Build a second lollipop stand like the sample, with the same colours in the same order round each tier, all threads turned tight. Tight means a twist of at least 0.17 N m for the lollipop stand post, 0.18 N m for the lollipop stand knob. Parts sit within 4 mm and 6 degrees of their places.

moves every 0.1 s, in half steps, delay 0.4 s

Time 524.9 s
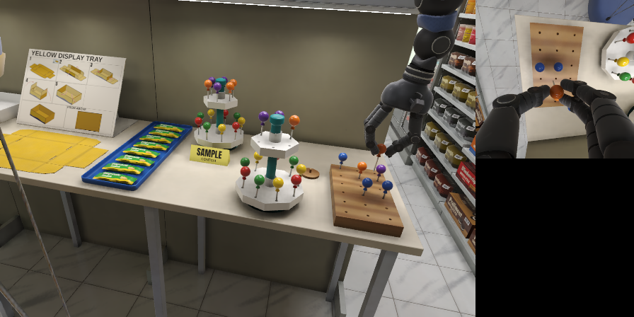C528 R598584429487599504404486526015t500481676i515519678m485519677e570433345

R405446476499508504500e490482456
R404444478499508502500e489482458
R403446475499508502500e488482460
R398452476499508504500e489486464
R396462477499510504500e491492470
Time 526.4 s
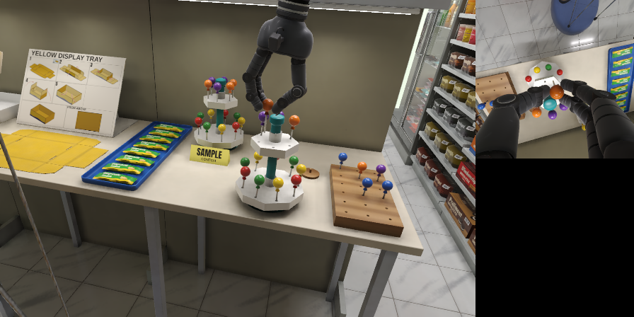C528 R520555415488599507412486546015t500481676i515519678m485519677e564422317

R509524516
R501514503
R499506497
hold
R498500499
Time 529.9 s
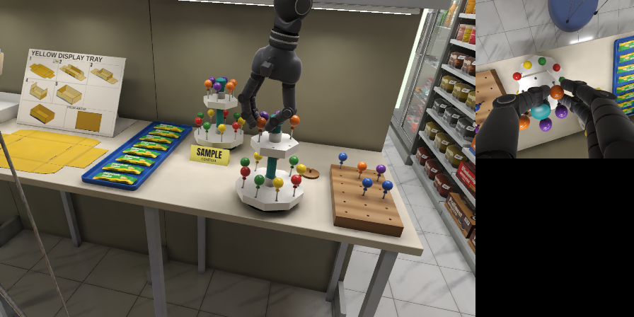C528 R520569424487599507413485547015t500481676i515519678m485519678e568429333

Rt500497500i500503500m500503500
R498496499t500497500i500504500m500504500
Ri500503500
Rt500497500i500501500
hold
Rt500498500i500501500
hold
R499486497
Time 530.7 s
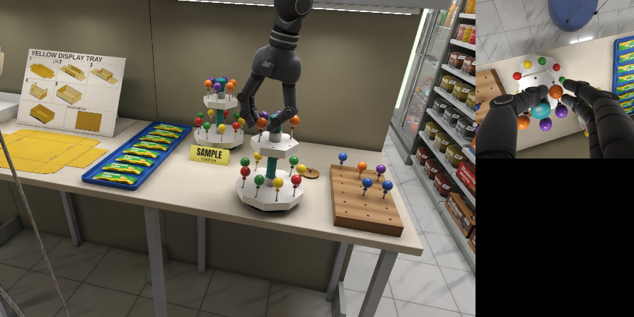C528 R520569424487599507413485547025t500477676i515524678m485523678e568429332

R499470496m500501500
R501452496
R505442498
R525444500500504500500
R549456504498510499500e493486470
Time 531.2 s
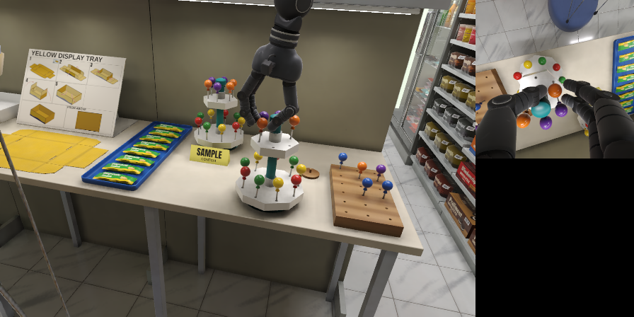C528 R521568424487599507413485547027t500474676i515525678m485524678e568429332

R575474509496518499500e496496482
R597490514496526499500e498498495
R606504517494530498500e502502511
R608512518494534498500e505506516
R603526521493536496500e509514529
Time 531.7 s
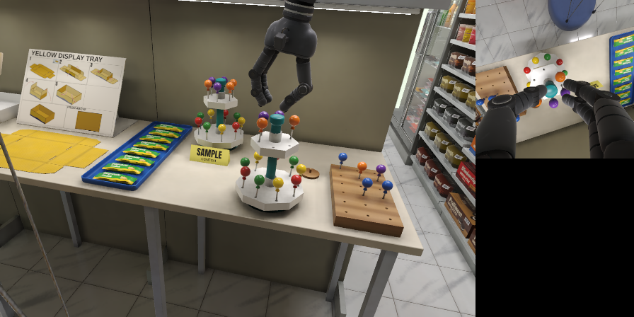C528 R531555425488599507417486554028t500474676i515525678m485525678e565424324

R597538521493538496500e512522540
R592548521495540496500e512526546
R590556520496542494500e512530551
R592556521496540492500e512534551
R592554521496540492500
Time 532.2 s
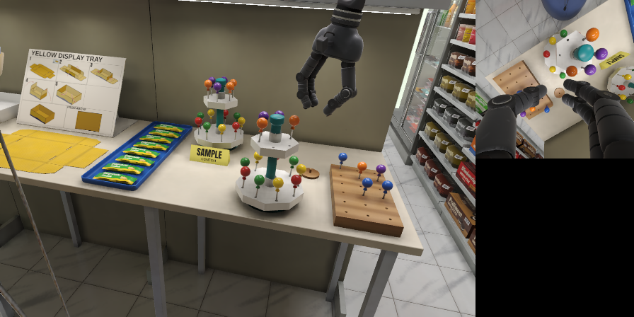C528 R557559429491599505435490575028t500474676i515525678m485525678e566425326

R591556519496540494500
R588558520496538494500
R588558520498534493500
R590556520498532493500
R583556516498528493500
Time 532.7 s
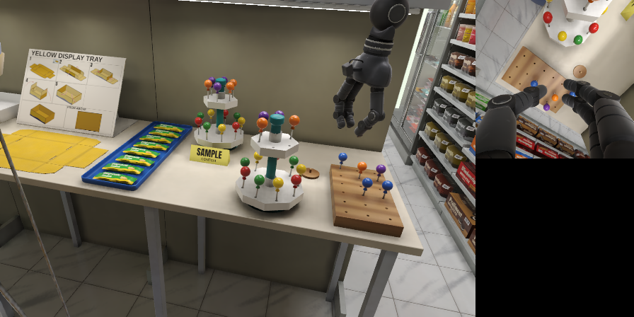C528 R582574435495600503466496594028t500474676i515525678m485525678e569432338

R571558516500520494500
R547552510499512496500
R522540503
R504526499
R499510497
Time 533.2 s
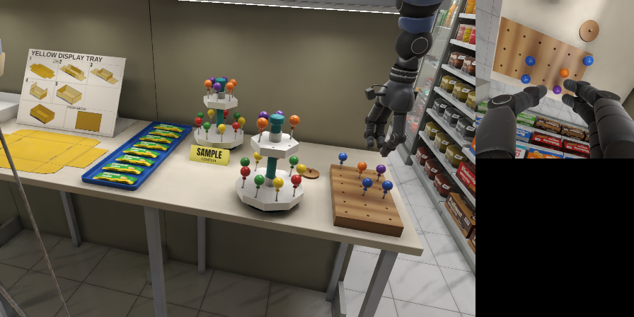C528 R606590440498600500495500600028t500474676i515525678m485525678e571441354

R496502499
hold
hold
R499500497
R497508497
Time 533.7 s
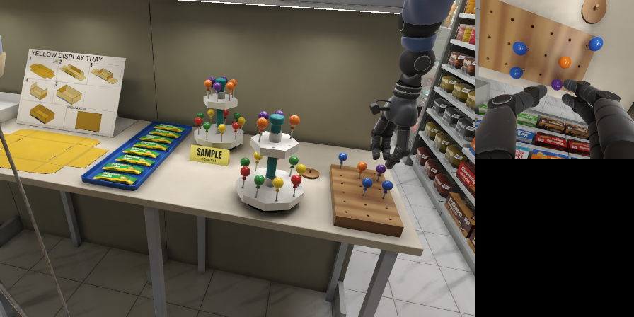C528 R611599441500600500498500600028t500474676i515525678m485525678e571445362

R496516499
R496522501
R498524499
R499522497
R499518497t500503500i500496500m500497500
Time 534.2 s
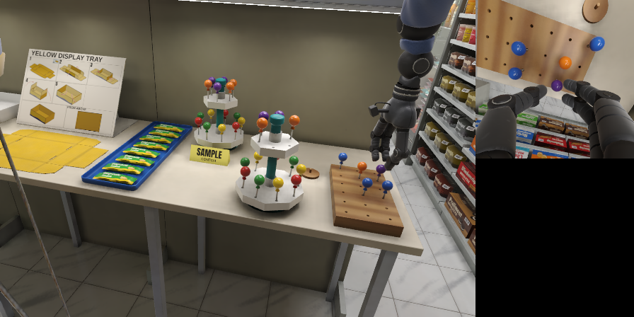C528 R611600441500600500498500600028t500474676i515525678m485525678e571446362

R496510499t500504500i500495500m500496500
R497502497t500504500
Rt500504500i500495500m500496500
R499496497t500504500i500496500m500496500
Rt500499500
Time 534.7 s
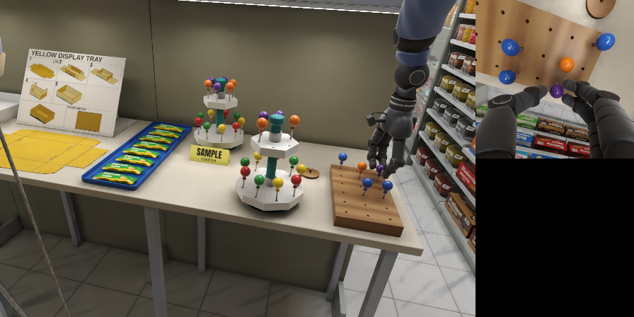C528 R611607442500600500498500600025t500476676i515523678m485523678e571448366

Rt500502499i500498499m500499500
R498494499t500508497i500495498m500496498
R497480497t500513495i500492497m500493497
R497462497i500492497m500492497e502500488
R498446495t500511496i500491497
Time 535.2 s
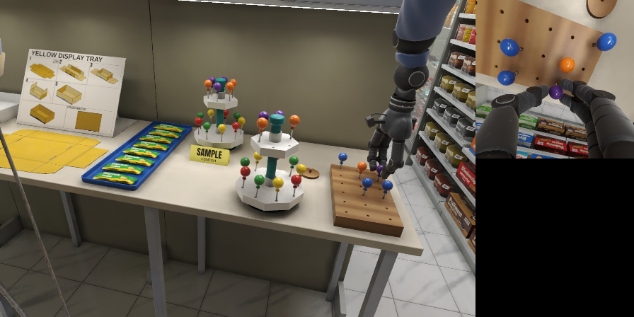C528 R611607442500600500498500600019t500478677i515519678m485520678e571449366

R495438496502498501500m500492497
R481428487500488500500
R461422478500476500500
R437426468500462500500
R422436463500450500500e497468448
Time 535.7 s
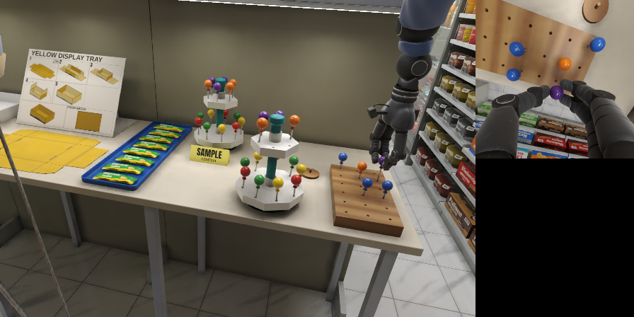C528 R610598441500600501498499600015t500481676i515518678m485519677e571445360

R414448460497442501500e495470452
R415458464497440501500
R417466465497440501500
R417466471499438502500
R418468474499438502500
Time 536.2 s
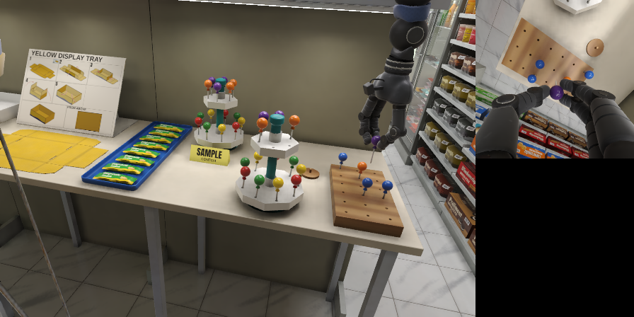C528 R596581435501600501466499594015t500481676i515518678m485519677e570436346

R420468475500440500500e493478477
R421470473500440500500e493482477
R424470470499438502500e493478478
R425476459499438502500e491474478
R428480452500440500500e489474477
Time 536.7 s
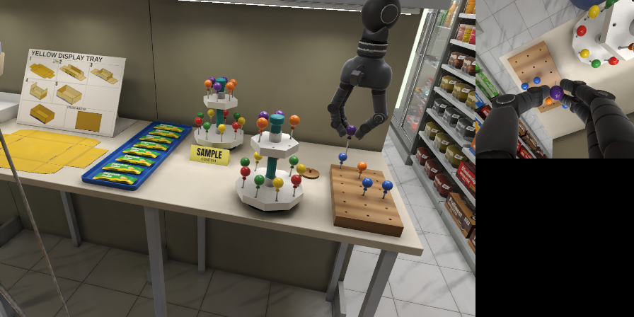C528 R575572427501600501421500562015t500481676i515518678m485519677e568426336

R427482447500440500500e488474475
R426482445497440501500e488472473
R422480450499442502500e488476475
R419476464499446502500e491480482
R424470495500452500500e499496508
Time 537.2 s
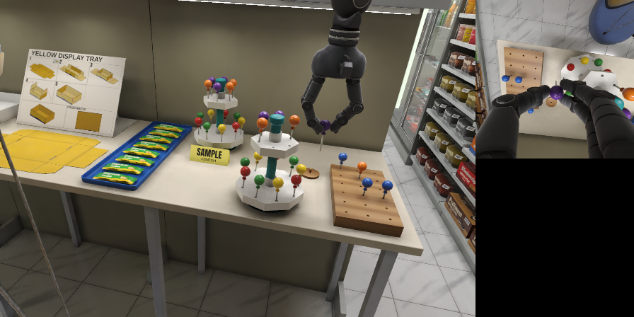C528 R555566417501600501400501510015t500481676i515518678m485519677e565419328

R430468525500458500500
R440478545497468501500
R455494552497478501500
R472508539
R487514519500496500500
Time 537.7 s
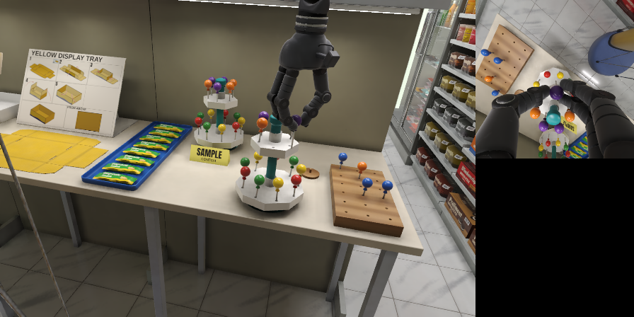C528 R535560410501600501408501461015t500481676i515518678m485519677e562413323

R494510506
R496506501
hold
R496500499
hold
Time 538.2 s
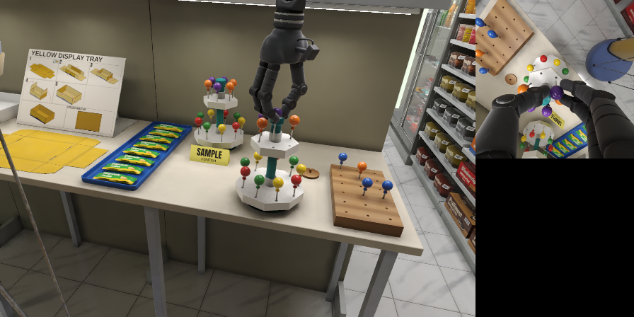C528 R527561419500600500415500448015t500481676i515518678m485519677e566418334

hold
hold
R499498496
R500502494
R501504492
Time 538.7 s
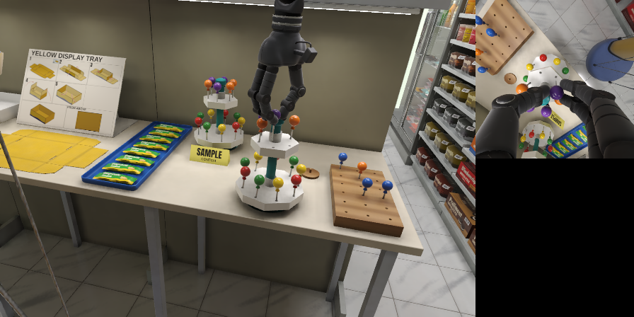C528 R527562419500600501415500448015t500481676i515518678m485519677e566419336

R503504492
R503506492
R499508496
R499508497
R498508499
R498508499
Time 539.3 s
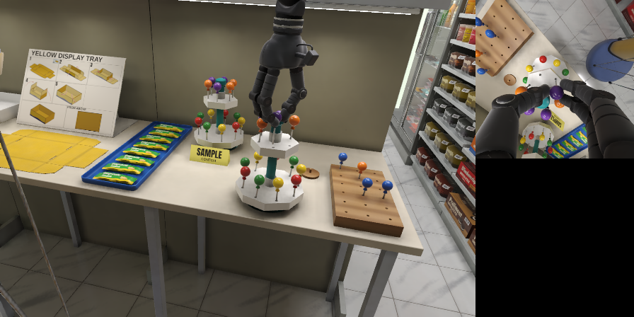C528 R528563418500600500415500448015t500481676i515518678m485519677e566418335

R498508499
R498508499e503512503
R496508499
R496508499
R498508499
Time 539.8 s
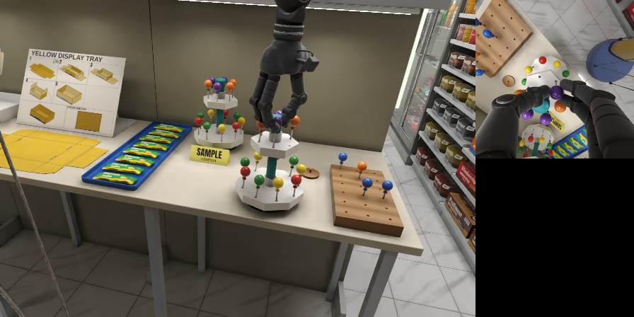C528 R528566418500600500415500448015t500481676i515518678m485519677e566419336

R498506499
hold
hold
hold
hold
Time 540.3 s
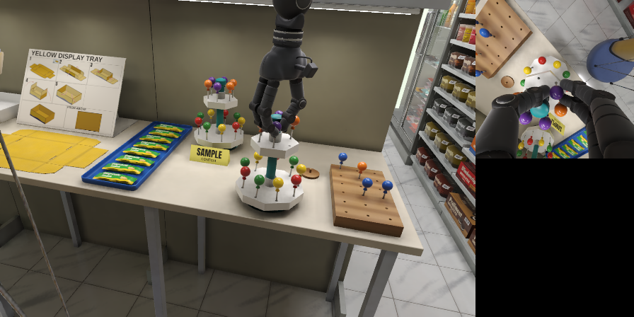C528 R528569418500600500415500448015t500481676i515518678m485519677e567421338

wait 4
Rt500505499i500495499m500496499
Rt500501500i500499500m500499500
R498496499t500499500i500502500m500502500
Rt500498500i500503500m500503500
Rt500497500i500504500m500503500
R496498499
Rt500498500i500503500
Rt500498500m500501500
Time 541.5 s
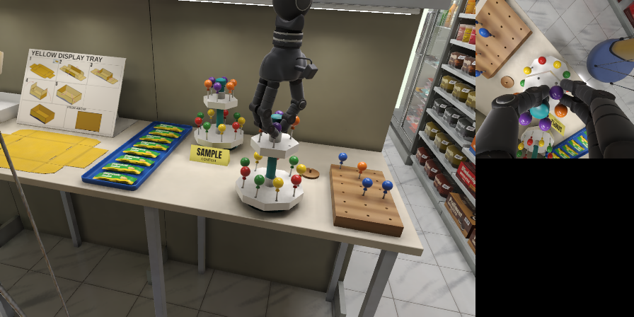C528 R528569418500600501415500448018t500479676i515519678m485520678e567421338

Rt500498500m500501500
Rt500498500i500501500m500501500
Rm500501500
hold
R498488499
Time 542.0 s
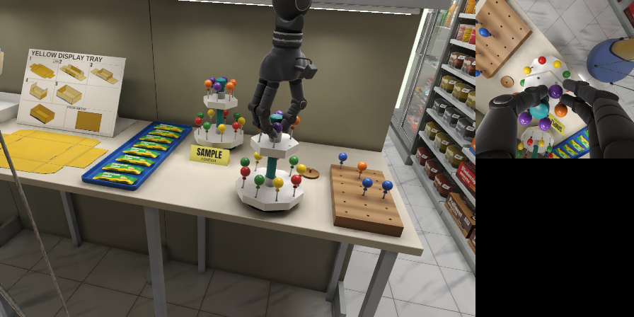C528 R528569418500600500415500448025t500476676i515524678m485523678e567421338

R499470497
R499454497
R503446499
R519452500501502503500
R540466501502504505500
R566490504506506508500e490490456
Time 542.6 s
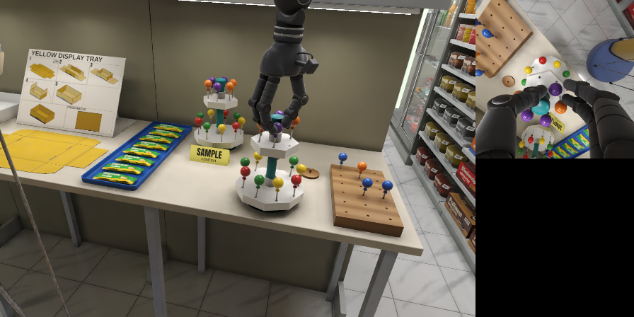C528 R528566418500600501415500448028t500474676i515525678m485524678e567420336

R588512509509510511500e493500458
R601528514512514515500e497510467
R603534521513516517500e501516479
R598540528514518520500e506530494
R594546534514520522500e513542511
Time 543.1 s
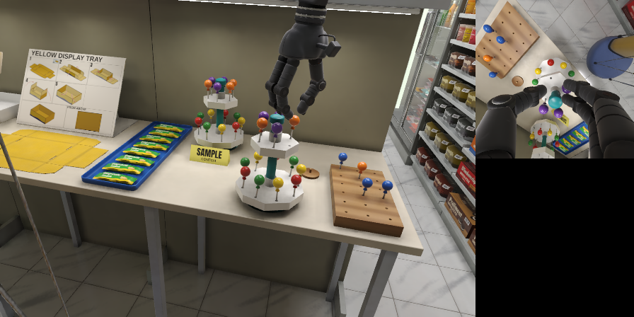C528 R539558419496600503413498451028t500474676i515525678m485524678e564414327

R590550539513520524500e517552523
R586554540513518524500
R584558539513518524500
R584560539513518524500
R584560539511516523500
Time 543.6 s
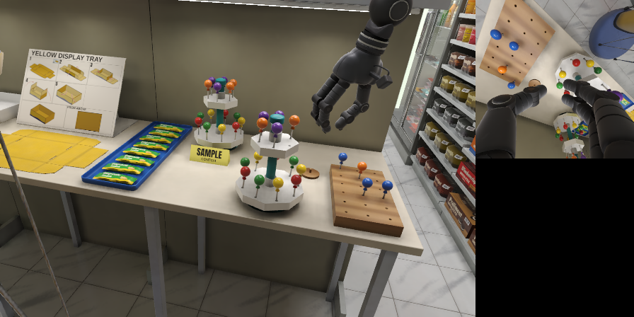C528 R565569426479596516407485465028t500474676i515525678m485524678e565420323

R586558540510516520500
R580556538507514517500e514580575
R567558532506510513500e509578579
R545552524504506506500
R521540512502504501500
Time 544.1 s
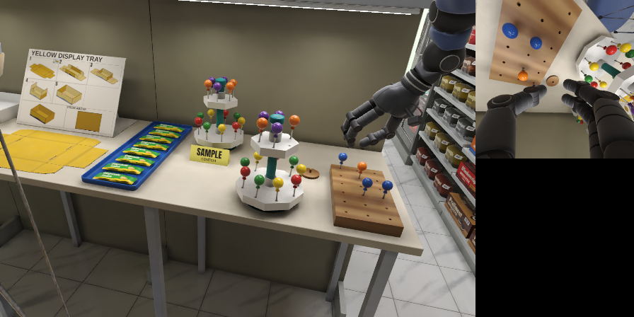C528 R588585437461587530409467477028t500474676i515525678m485524678e569435335

R503526503
R498510499
R496502499
hold
R498500499
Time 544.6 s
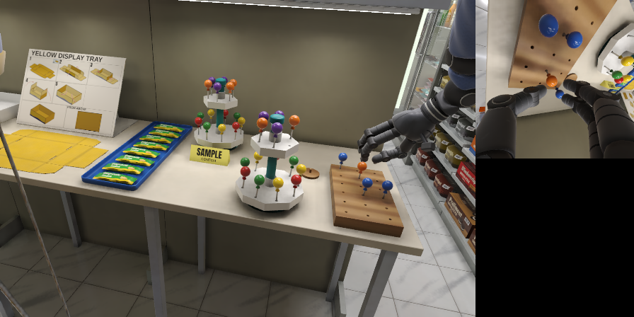C528 R601599443455582535411459481028t500474676i515525678m485524678e571450351

hold
hold
hold
hold
hold
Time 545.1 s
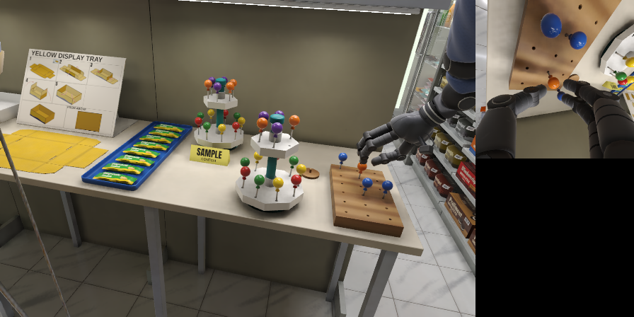C528 R601601444456582536410460482028t500474676i515525678m485524678e571451352

R494504500
R490512503
R489518507
R490520505
R490518503
R494516500t500503500i500495500m500497500
R494508500t500504500m500496500
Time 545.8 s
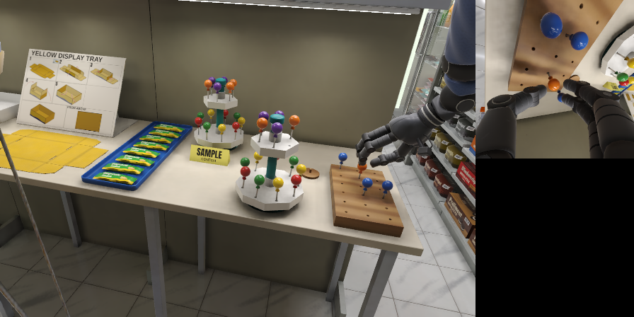C528 R601602444456582535410460482028t500474676i515525678m485524678e571451353

R496502501t500504500i500495500m500496500
Rt500504501i500495500m500496501
Rt500504501m500496501
Rt500502499i500498499m500499499
R497496497t500506496i500495497m500495497
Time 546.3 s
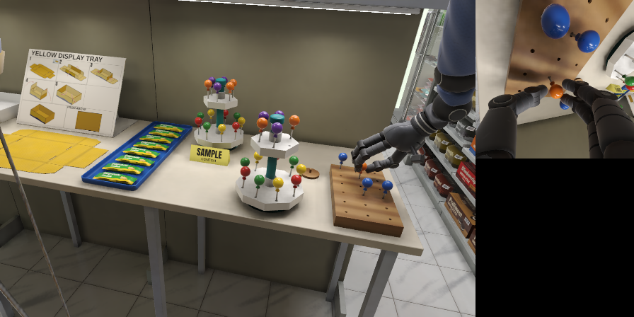C528 R599608445456582535410460482021t500477676i515521678m485522678e571454357

R497492497t500510495i500491496m500492496
R496476499t500511496
R497458497t500511496i500491497
R497442497
R492434493500498500500m500492497
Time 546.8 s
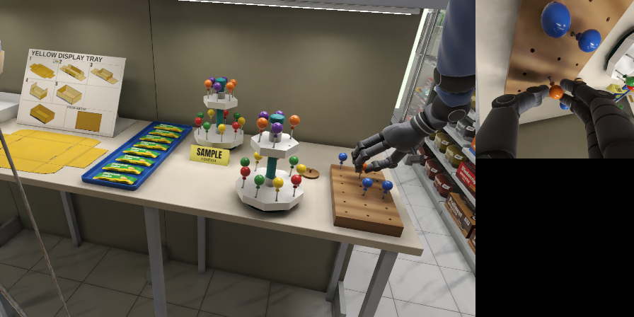C528 R599608445456582536410460482017t500479676i515519678m485520678e571454357

R475432487500494500500
R453432476498490499500e498470461
R433436462498486499500
R419440453498480499500
R411442450499474502500
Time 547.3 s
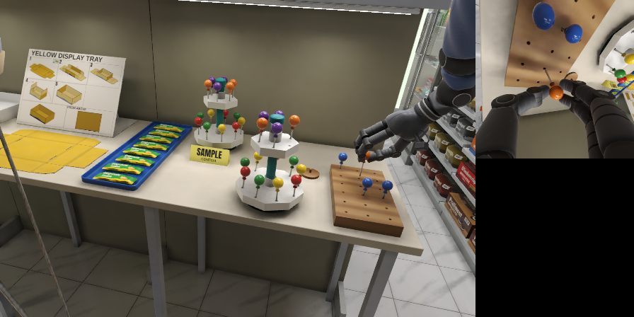C528 R598596445456583535410461481015t500480676i515518677m485519677e571446348

R408440454499472502500
R410442454499472502500e491460476
R413444451497472501500e491462482
R416446448499472504500e491460484
R419446447499472504500e489460488
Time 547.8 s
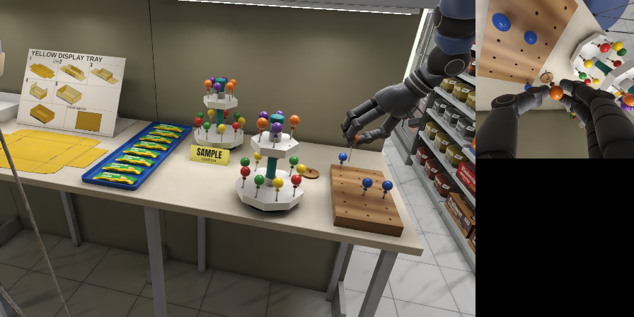C528 R581581435453584528413462469015t500480676i515518677m485519677e569436336

R412446466499474504500e492468493
R405448488501478504500
R410464505500482506500
R423482509499488504500
R450500510
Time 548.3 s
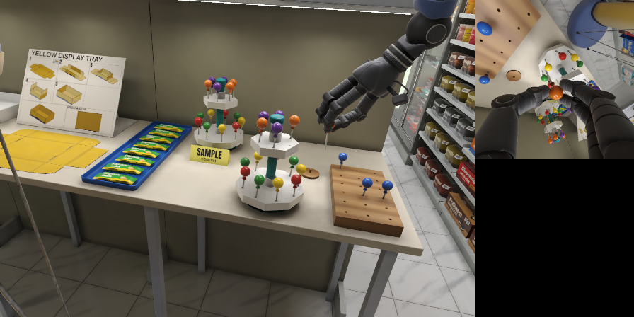C528 R557565421448584515424462447015t500480676i515518677m485519677e565420325

R475512506
R489512501
R492506499
R494502498
hold
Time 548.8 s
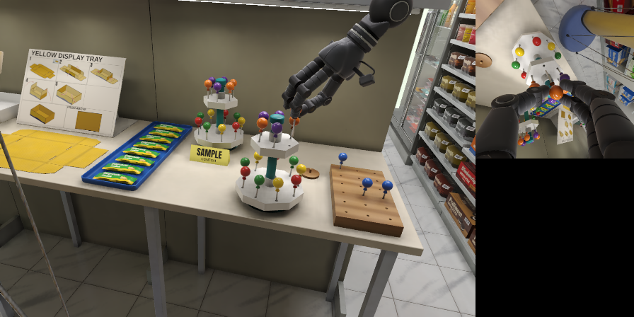C528 R539560422445583509431461439015t500480676i515518677m485519677e565419326

hold
hold
R498498499
hold
hold
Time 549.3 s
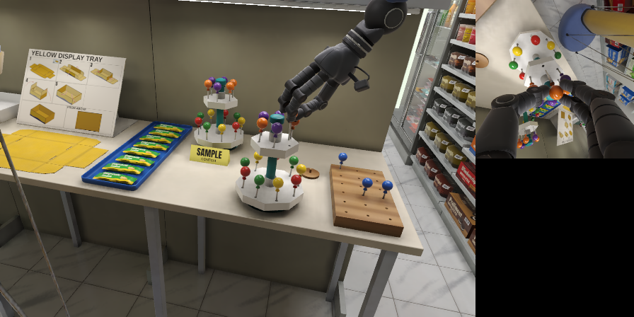C528 R537562422444583509431460439015t500480676i515518677m485519677e565420327

hold
hold
hold
R496498501
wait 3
R501500498
R503504499
R503506499
R503506497
R501508496
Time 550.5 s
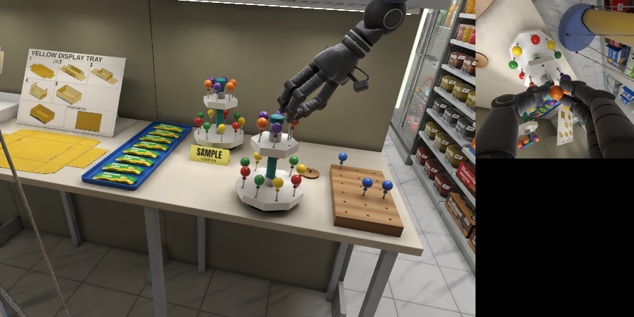C528 R537562422444583509431460439015t500480676i515518677m485519677e565420327

R501508498
R498508499500500500500
R498508499e505516510
R498508499
R499508497
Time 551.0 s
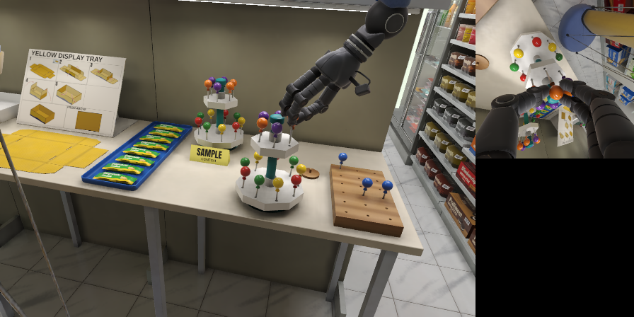C528 R538564422444583509431460439015t500480676i515518677m485519677e566421328

R497510497
R496510499
R498508499
R499508497
R497506497
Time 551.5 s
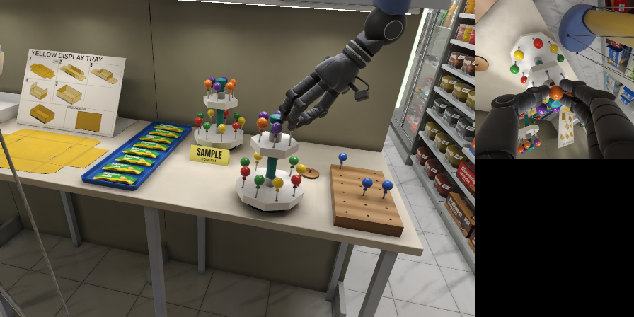C528 R539568422444583508432460439015t500480676i515518677m485519677e566423329

hold
R498496499
hold
R498498499
hold
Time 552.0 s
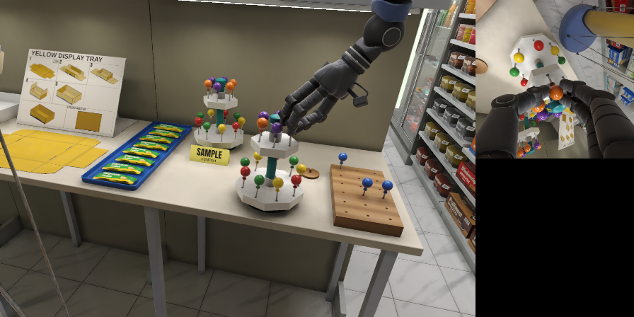C528 R539570421444582508432460439015t500480675i515518677m485519677e567423330

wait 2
Rt500508497i500494498m500494498
Rt500503499i500498499m500498499
Rt500499500i500501500m500501500
Rt500498500i500502500m500502500
Rt500497500i500503500m500503500
hold
Rt500498500
Rt500498500i500503500
R498494499m500501500
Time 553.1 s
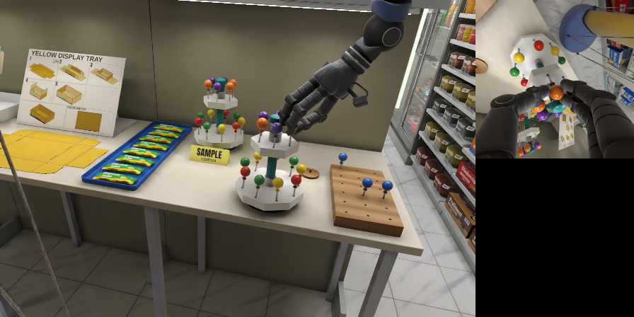C528 R539570421444583508431460439019t500478676i515520678m485521677e567423330

R503482499t500498501m500502501
R508466496
R512452496
R516444495i500501500
R525438496
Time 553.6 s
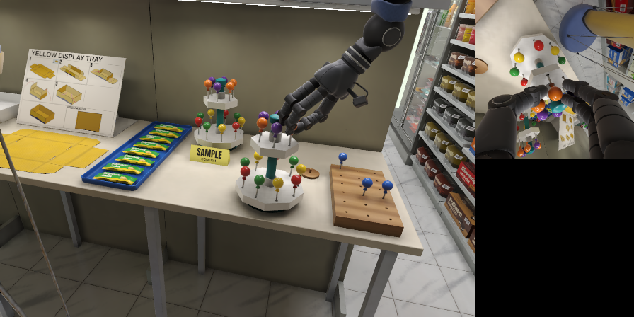C528 R539569422444583508431460439025t500475676i515524678m485523677e566423330

R527436495
R523444495e494484494
R516460497e498492495
R507478498
hold
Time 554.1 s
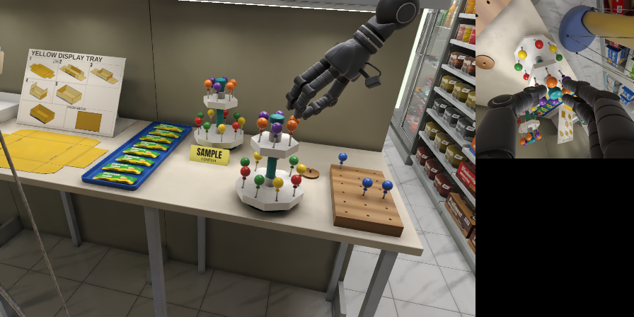C528 R543558421444583509431460439028t500474677i515525678m485525678e564417325

R497498501
hold
hold
hold
hold
